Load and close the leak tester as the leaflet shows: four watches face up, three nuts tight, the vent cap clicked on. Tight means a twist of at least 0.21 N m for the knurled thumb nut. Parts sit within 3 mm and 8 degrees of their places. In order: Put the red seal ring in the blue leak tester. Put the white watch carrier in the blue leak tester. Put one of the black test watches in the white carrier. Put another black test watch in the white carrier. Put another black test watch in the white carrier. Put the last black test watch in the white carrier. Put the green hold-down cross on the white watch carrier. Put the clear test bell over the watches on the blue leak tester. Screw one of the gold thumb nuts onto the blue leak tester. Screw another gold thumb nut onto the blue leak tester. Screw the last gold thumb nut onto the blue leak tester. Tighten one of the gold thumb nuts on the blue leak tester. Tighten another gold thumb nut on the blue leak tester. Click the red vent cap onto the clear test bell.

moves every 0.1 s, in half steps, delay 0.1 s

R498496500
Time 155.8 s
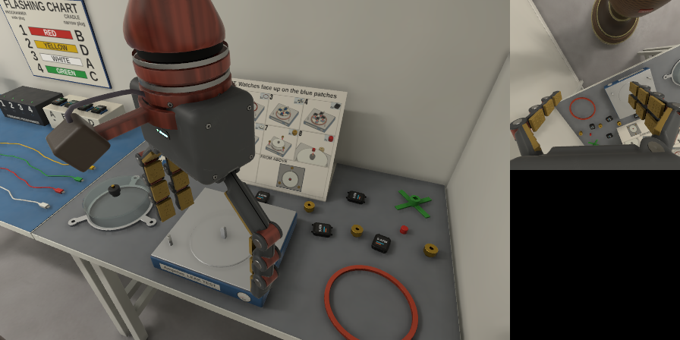C538 R487566304499600500431500573132e394453282

B502498501
B507492504
B514484508
R504500497 B522475513
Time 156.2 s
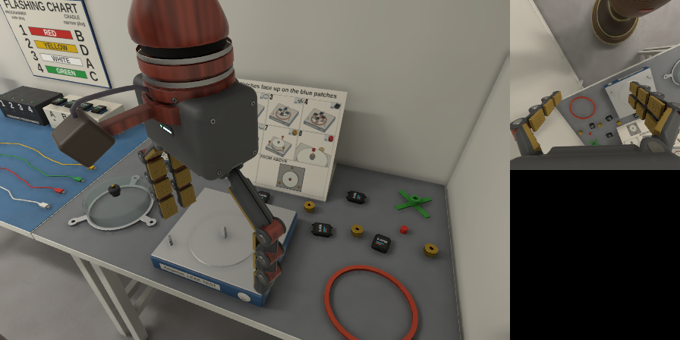C538 R487566305500600500431500572132e396453283

B529468517
B535461520
B540456523
B544452525
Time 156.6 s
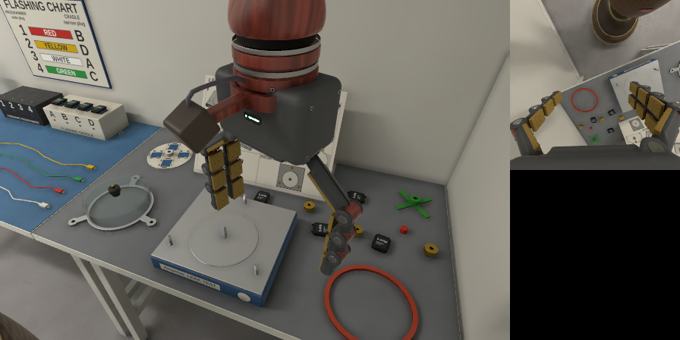C538 R503566309499600500428500569132e412453283

B546450526
B546449526
B546450526
B544452525
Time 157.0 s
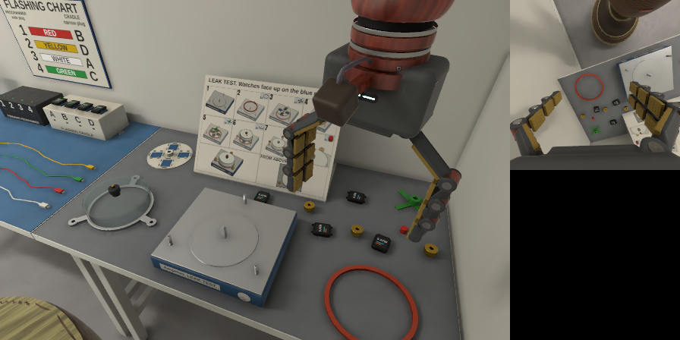C538 R529566319499600500422500563132e437453285

B540456523
B535460521
B530467517
B524474513
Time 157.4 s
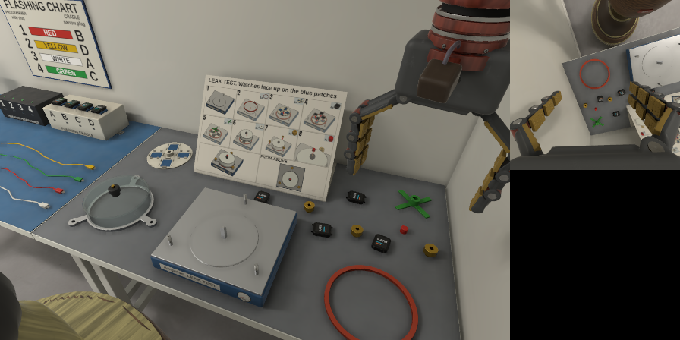C538 R549566328499600500419500558132e460453288

B516482509
B508490505
hold
hold
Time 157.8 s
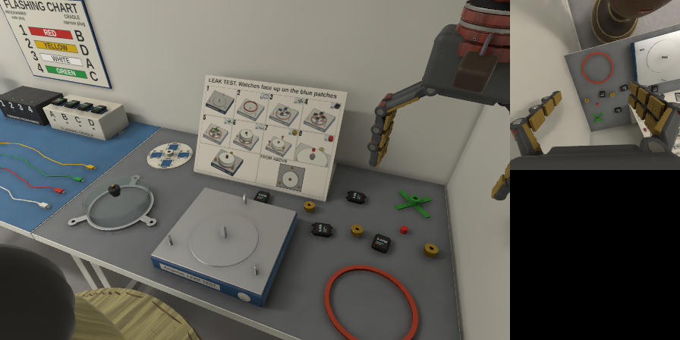C538 R556566332499600499417500556132e470452290

hold
hold
R508522499500500500460
R509546495500500500460
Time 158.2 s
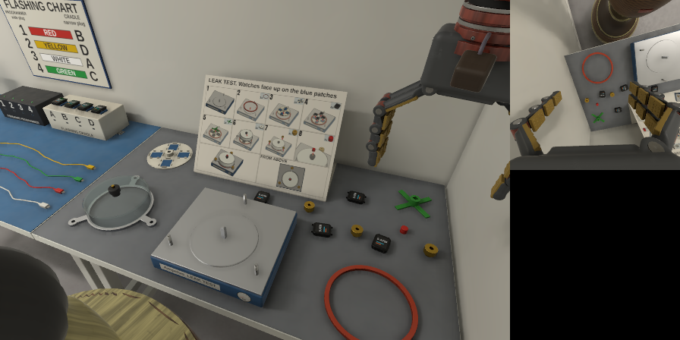C538 R556566331499600500417500556132e470453290

R511574492500498500460
R515588492
R521600491
R523604489500500498460
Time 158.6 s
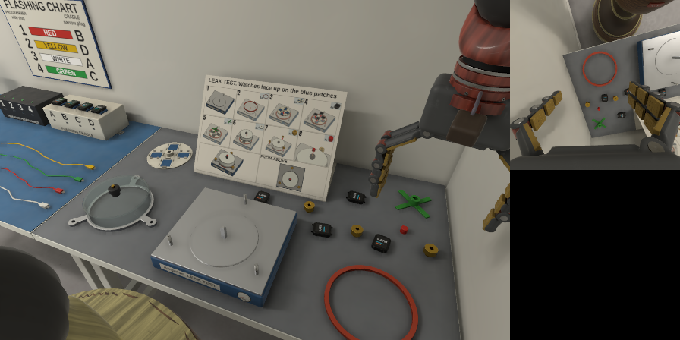C538 R559582330499600499417499556128e478456293

R524604486500498498460
R524604485502498498460
R524602485502498498460
R522604487502500498460
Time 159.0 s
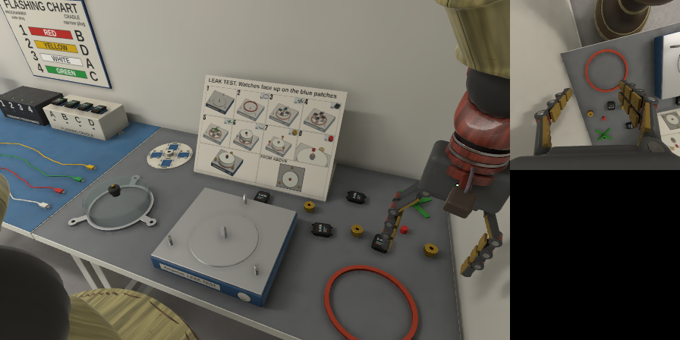C538 R565604328499600499416499555095e491464297

R522606487500498498460
R520606485500498498460
R520598485500498498460
R518586485502500498466
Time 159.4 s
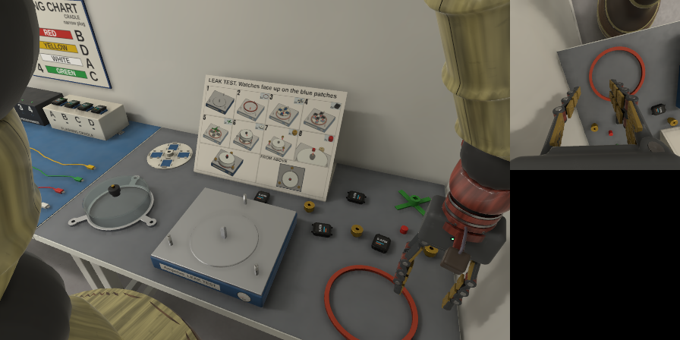C538 R569626325498600499416499554058e505475301

R513570490
R507554495
R502528500
hold
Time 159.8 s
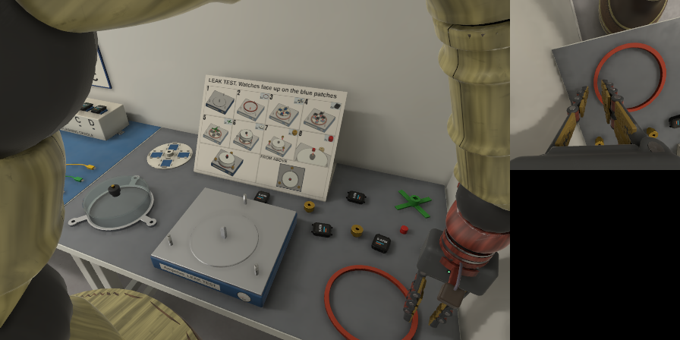C538 R572640323498600500416499554028e515484303

hold
hold
hold
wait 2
R496494499
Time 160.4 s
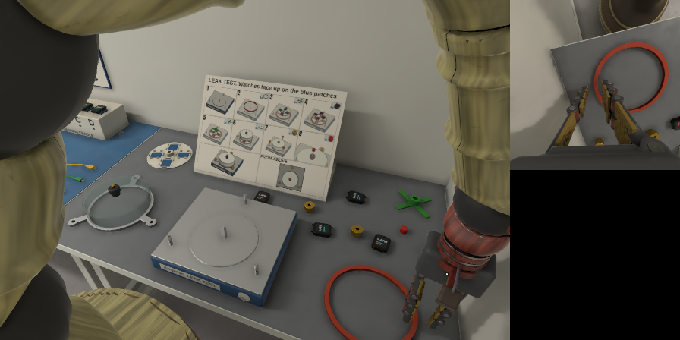C538 R572640324499600500416499554028e516485303

hold
hold
R498496500
hold
hold
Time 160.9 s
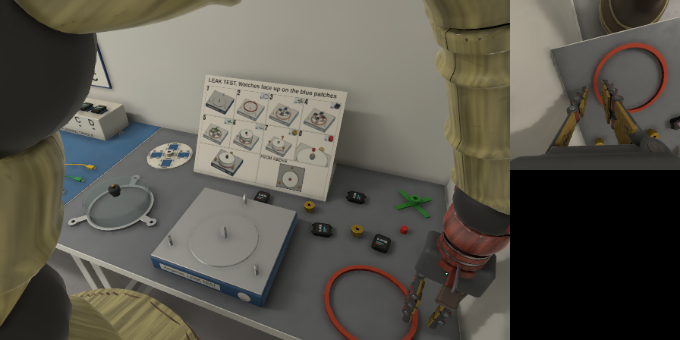C538 R572640323499600500416499554028e515485303

R496512499
R494526499
R492532499
R494526501
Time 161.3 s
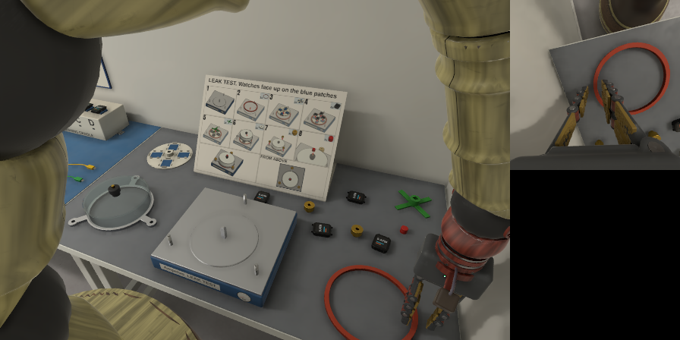C538 R572642323499600500416499554028e517487303

R496520501
R496516499
R496508499
hold
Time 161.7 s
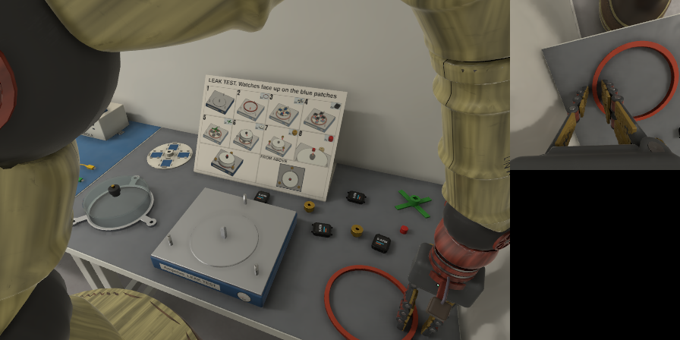C538 R571648324499600500416499554028e519490304

R496502501500500500472
hold
hold
hold
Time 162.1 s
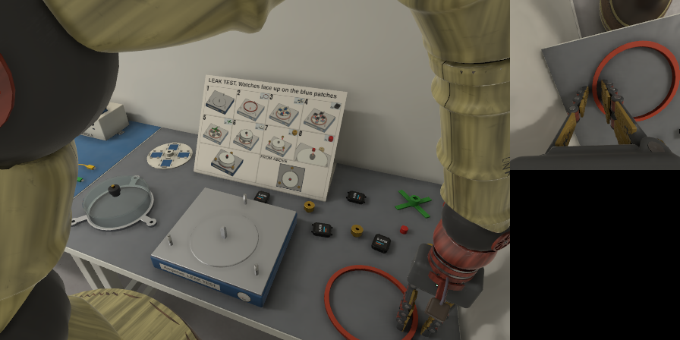C538 R571648324499600500416500554028e519490305

hold
R494500499
hold
hold
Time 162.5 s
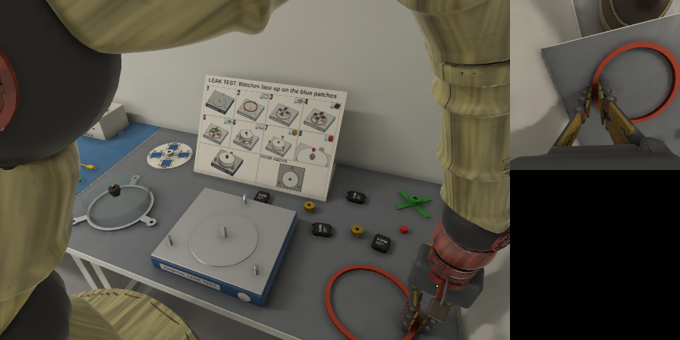C538 R572648324500600500416500554012e519490305

hold
hold
R494490499
R492474499
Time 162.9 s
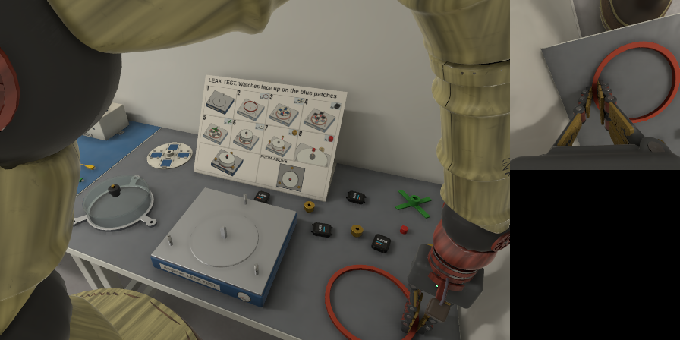C538 R572648324500600500416500554011e519490305

R494456499
R496448499
R498458498
R498478498
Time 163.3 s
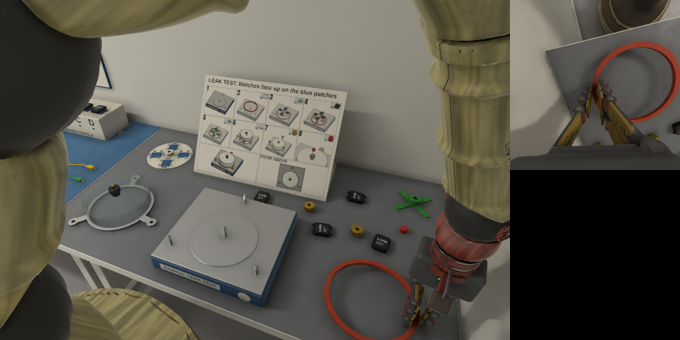C538 R571643323500600500416500554011e515486303

hold
R498496500
hold
hold
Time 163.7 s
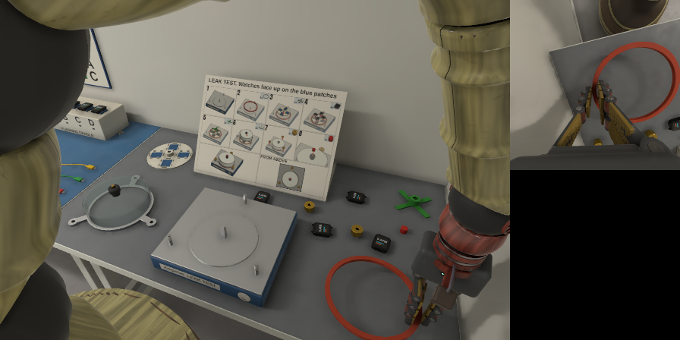C538 R571640323499600500416500554011e514484303

hold
hold
R498496498
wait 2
R492468501500498500500
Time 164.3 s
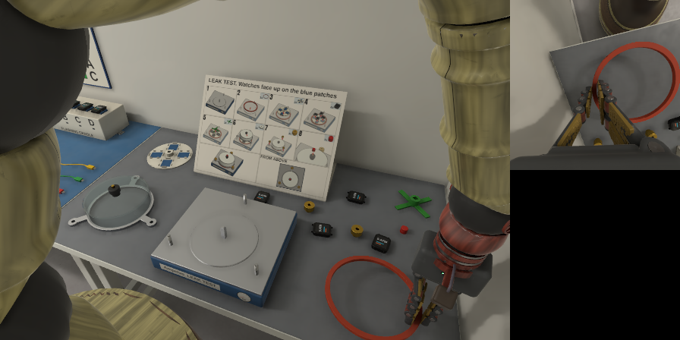C538 R571640323499600500416500554011e514484303

R485442506500496500500
R466422519500494500500
R442428530500494502500
R423442541500494500500
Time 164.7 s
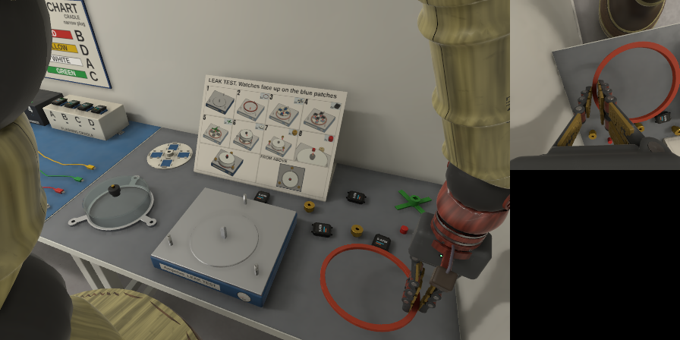C538 R568631325500600500414500552011e508478302

R410458549500492502500
R402474552500492502500
R405484554500492502500
R403490554500492502500
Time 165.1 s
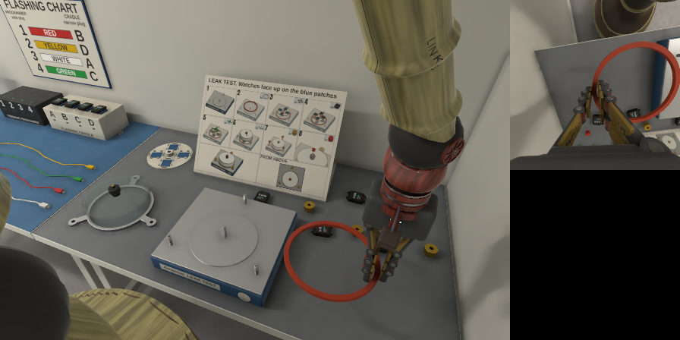C538 R551622334500600499412501548011e494469304

R403490554502492502500
R398492553502492502500
R396494549503492504500
R396498553501492504500
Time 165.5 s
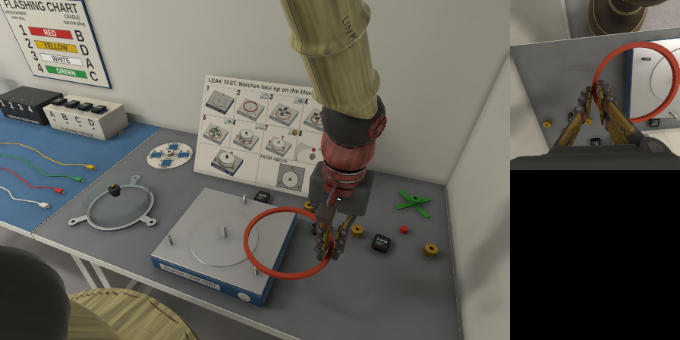C538 R529620346501600499409501542011e483466308

R399502557500492502500
R399506557502492502500
R400510552503492504500
R415524542503494504500
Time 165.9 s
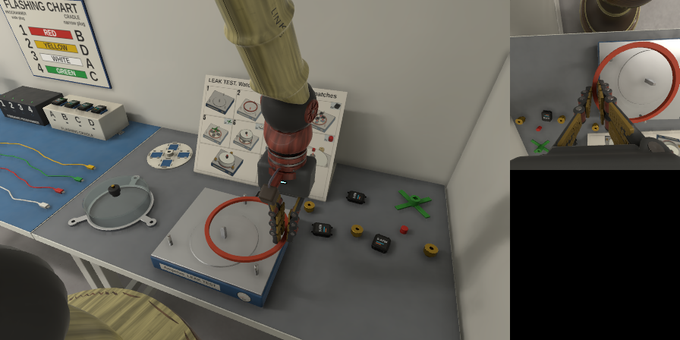C538 R511621356501600499407501538011e473464313

R434540531503494504500
R462550517
R485548506
R498528500
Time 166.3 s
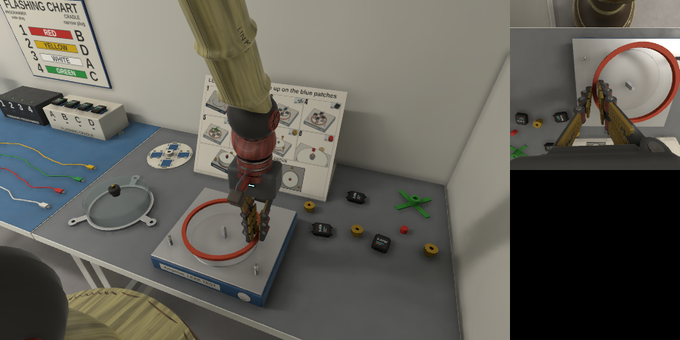C538 R497630364500600499406500534011e470468320

R499510496
hold
R499496496500500500500
hold
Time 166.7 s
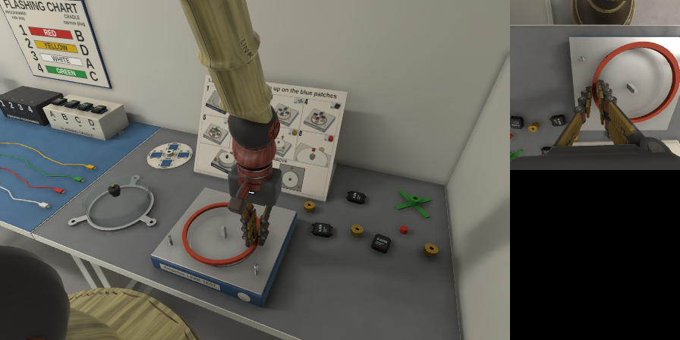C538 R497633364499600500406499534011e472470323

hold
R504506499
R506516497
R504520497
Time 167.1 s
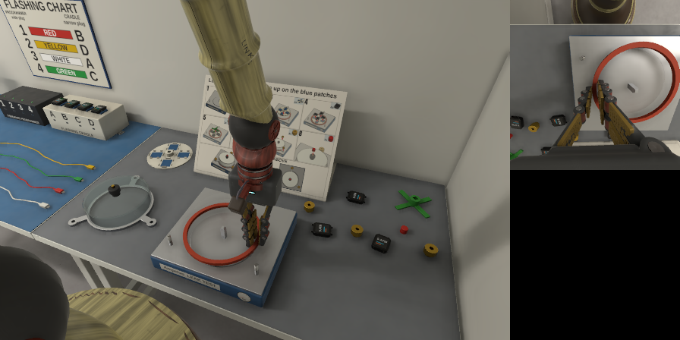C538 R497634364499600499406500534011e472470323

R502518498
R500508498
hold
hold
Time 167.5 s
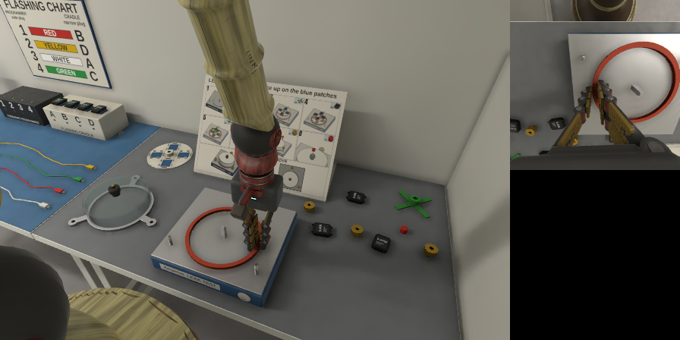C538 R498637364499600500406500534011e474473325

R499502496500500500514
R499502496500500500510
hold
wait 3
R497502496
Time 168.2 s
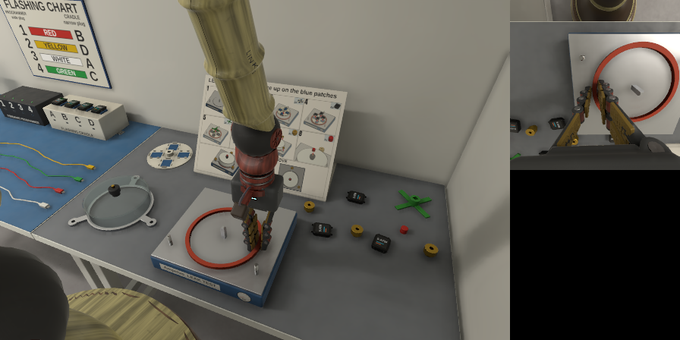C538 R498637364499600500406499534015e474473325

hold
hold
hold
R499502496500500500479
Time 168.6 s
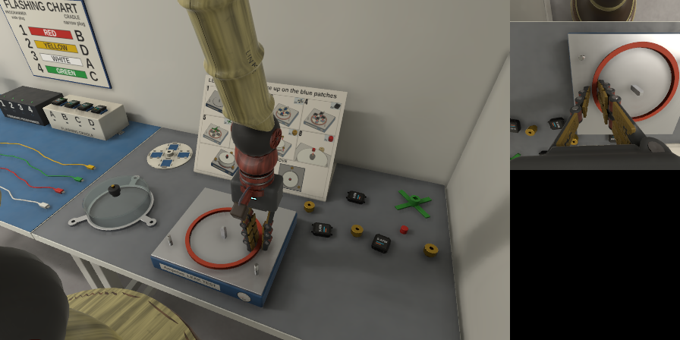C538 R498636364499600500406499534021e474473325

hold
hold
hold
hold
hold
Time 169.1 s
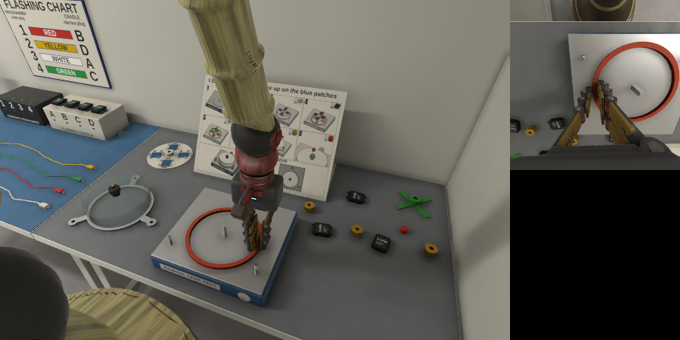C538 R498637364499600500406499534012e474473325

hold
hold
hold
hold
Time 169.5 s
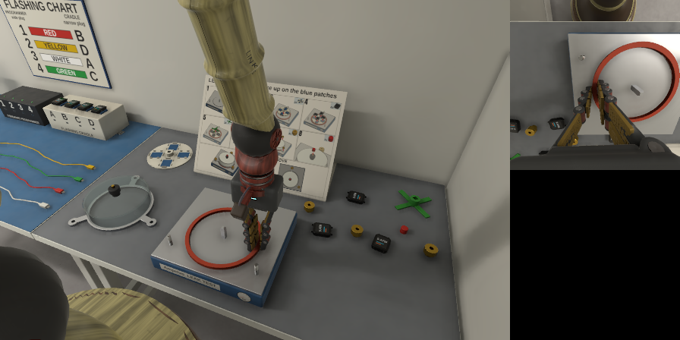C538 R498637364499600500406499534011e474473325

R499486494
R499472494
R499474496
R500486498
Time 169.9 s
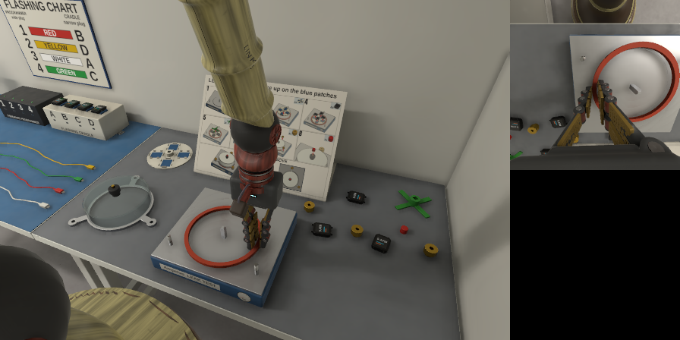C538 R498635364500600500406500534011e473471324

R500496498
R502496500500500500500
hold
hold
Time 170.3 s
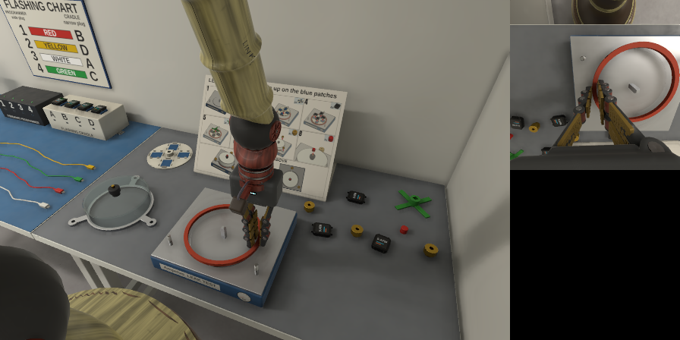C538 R498633364500600499406500534011e473470323

R500502498
R498510498
R498516498
R500514498
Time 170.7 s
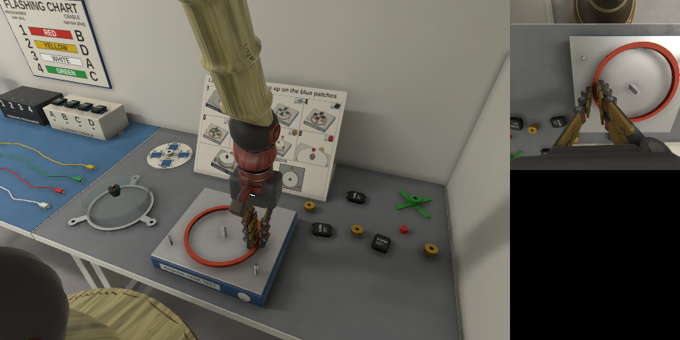C538 R497635364500600499406500534011e473471324

R502506498
R501500496
hold
hold
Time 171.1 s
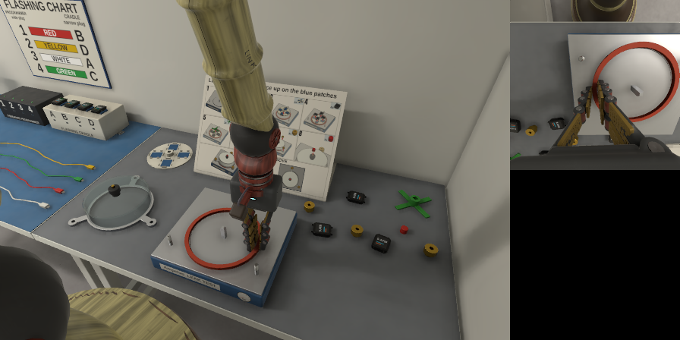C538 R498637364500600500406500534011e474472325

hold
hold
R500498498500500500515
R500498498500500500510
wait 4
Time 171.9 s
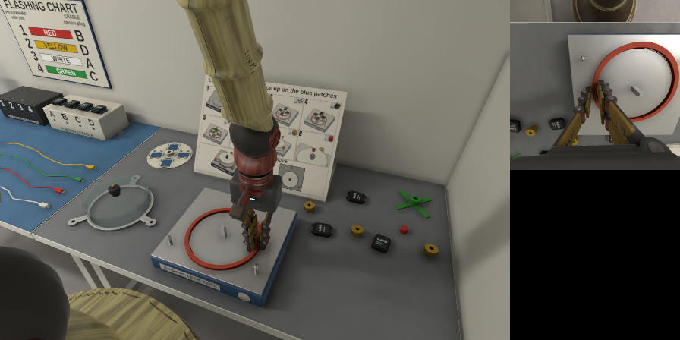C538 R498636364500600500406500534015e474472325

hold
hold
R500472498
R497444505500500500519
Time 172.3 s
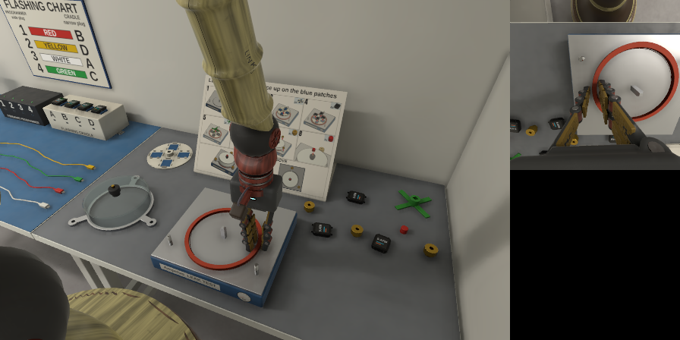C538 R497636364500600500406500534021e474472325

R481422525
R459424542500498500500
R440446563
R430470578498496500500
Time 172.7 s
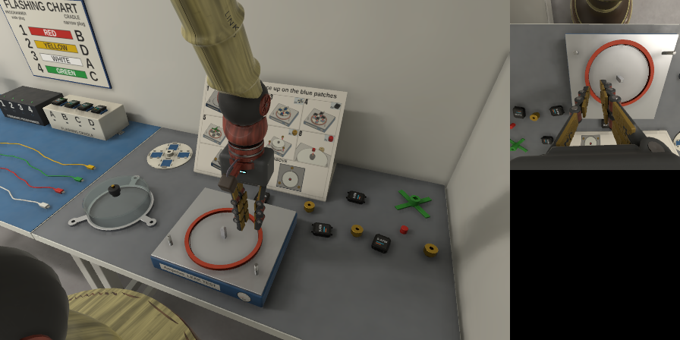C538 R492622370500600500406500534024e467466319

R425492587498496502500
R426498593
R424504593502498502500
R422506594502496502500
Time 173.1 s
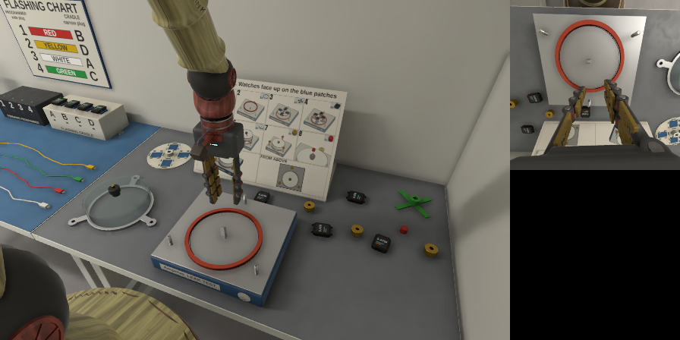C538 R478621388500600499405501532040e460467326

R424506593
R426506593
R426506595502498502500
R422508596502496502500
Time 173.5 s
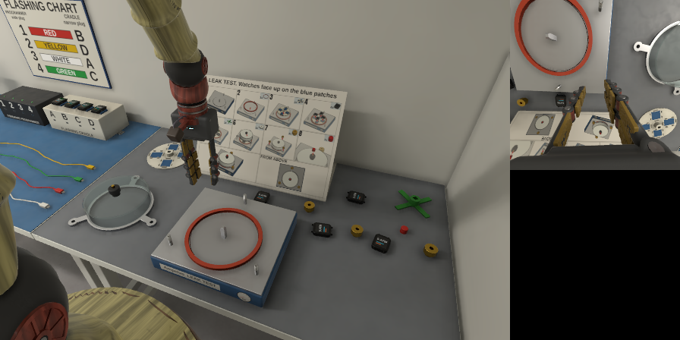C538 R464622404501600499405501530040e454472338

R422508596502496502500
R424506593
R426506593502498502500
R428508593502496502500
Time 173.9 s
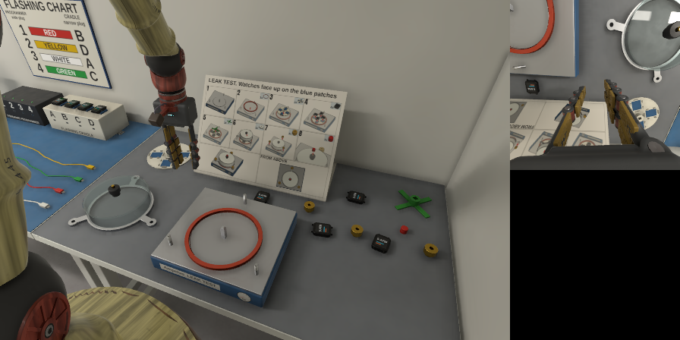C538 R449624424500600498404501528040e447480350

R430512593502496502500
R435514596
R441516599502498502500
R449518600502496502500
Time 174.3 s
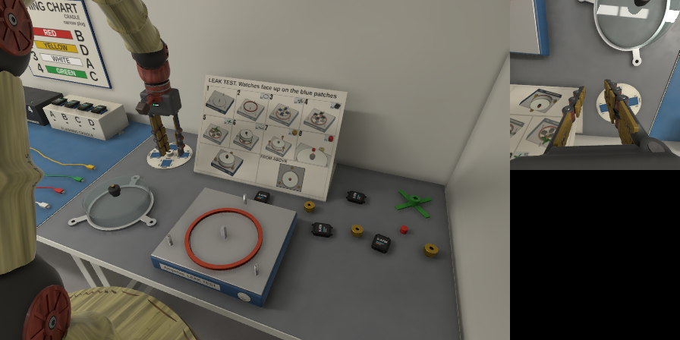C538 R435627443500600498404501526040e439491362

R455522597
R462528590
R472532571
R480532547504498501500
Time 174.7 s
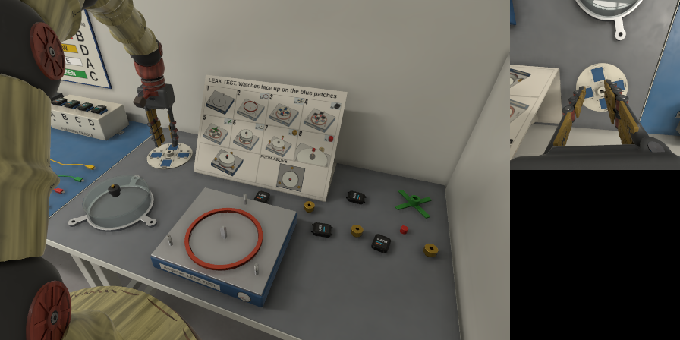C538 R425633465500600498403500525040e435507374

R491520521
R497506505
R502496498502500500500
hold
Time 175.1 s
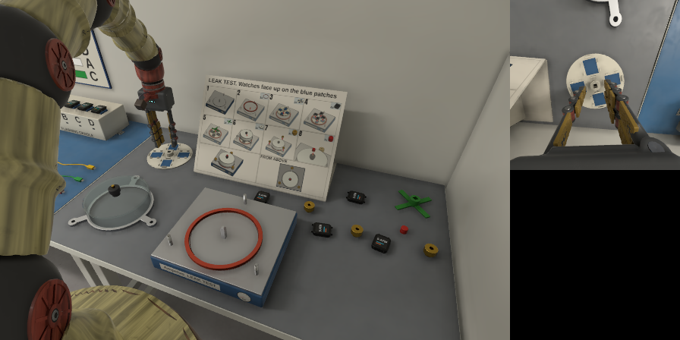C538 R423637470500600499403500524040e433515378

hold
R500514500
R498528502
R498536500
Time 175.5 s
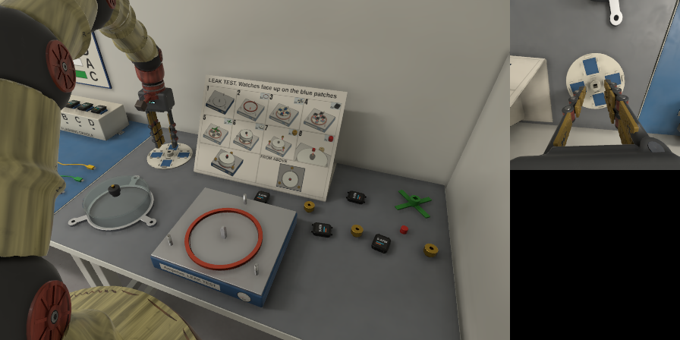C538 R423639470500600499403500524040e433516379

R500528500
R499520496
R499512496
R499504496
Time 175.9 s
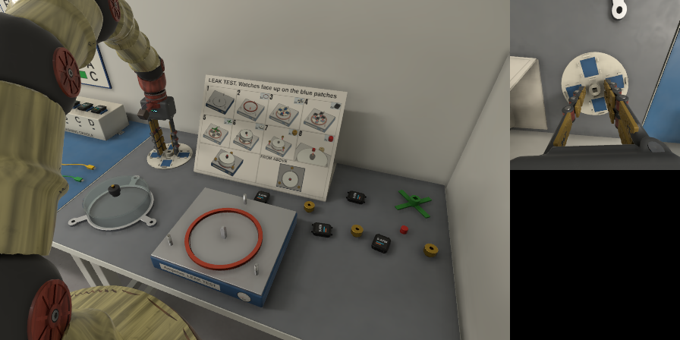C538 R422645471500600499403500524040e433521380

R502500498
hold
R502498498500500500460
hold
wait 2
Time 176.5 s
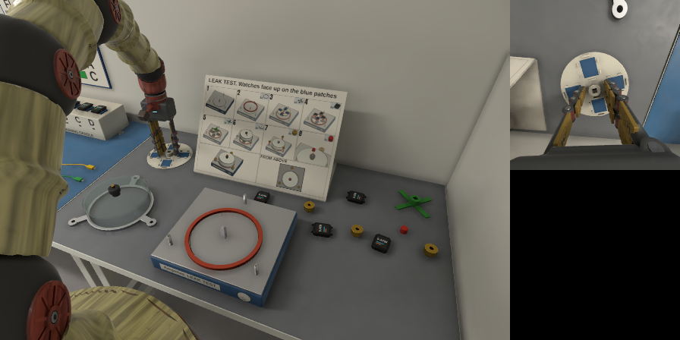C538 R422646471500600499403500524040e433522381

hold
hold
hold
hold
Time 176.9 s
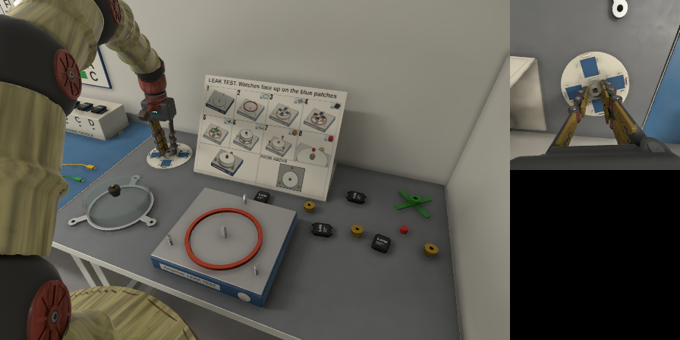C538 R423646471500600499403500524025e433522381

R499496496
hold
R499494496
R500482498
